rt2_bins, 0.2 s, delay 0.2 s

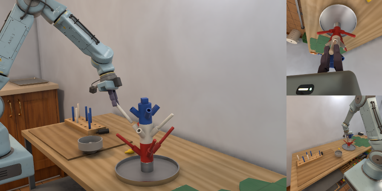R 509 -141 259, 6 -37 -93, 80 57 -18, 10. Base. Camera -105 -1153 521, 58 79 -20, 80 -60 -3

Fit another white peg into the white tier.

0 130 124 124 128 128 128 253 128 128 128
